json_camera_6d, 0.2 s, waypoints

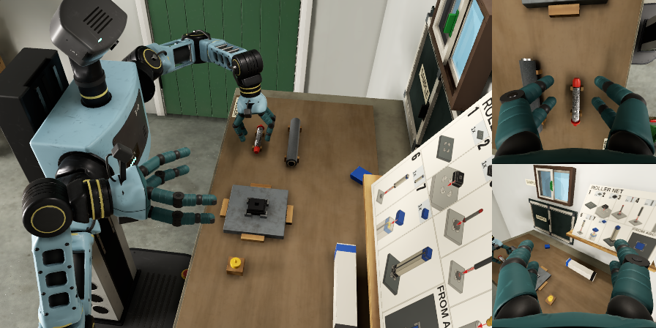R -85 33 738, 91 -13 39, 39 56 -73, 112, tips 19 -66 131, 19 66 131, -19 66 131, -19 -66 131. L 29 -89 1346, 12 82 56, -98 1 19, 57, tips 19 37 131, 19 -36 131, -19 -36 131, -19 37 131. Base. Camera 993, -1 -70 -71
{"right": {"position": [-0.085, 0.033, 0.738], "rotation": [0.120, -0.815, -0.566, 0.391, 0.563, -0.728], "gripper": 0.112, "thumb": [0.019, -0.066, 0.131], "index": [0.019, 0.066, 0.131], "middle": [-0.019, 0.066, 0.131], "ring": [-0.019, -0.066, 0.131]}, "left": {"position": [0.029, -0.089, 1.346], "rotation": [-0.152, 0.571, -0.807, -0.982, 0.008, 0.191], "gripper": 0.057, "thumb": [0.019, 0.037, 0.131], "index": [0.019, -0.036, 0.131], "middle": [-0.019, -0.036, 0.131], "ring": [-0.019, 0.037, 0.131]}, "base": [0.000, 0.000, 0.000]}

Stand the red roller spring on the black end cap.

{"right": {"position": [-0.085, 0.033, 0.737], "rotation": [0.120, -0.816, -0.566, 0.390, 0.563, -0.729], "gripper": 0.112, "thumb": [0.019, -0.066, 0.131], "index": [0.019, 0.066, 0.131], "middle": [-0.019, 0.066, 0.131], "ring": [-0.019, -0.066, 0.131]}, "left": {"position": [0.033, -0.107, 1.401], "rotation": [-0.138, 0.711, -0.689, -0.977, 0.017, 0.213], "gripper": 0.057, "thumb": [0.019, 0.036, 0.131], "index": [0.019, -0.036, 0.131], "middle": [-0.019, -0.037, 0.131], "ring": [-0.019, 0.037, 0.131]}, "base": [0.000, 0.000, -0.001]}
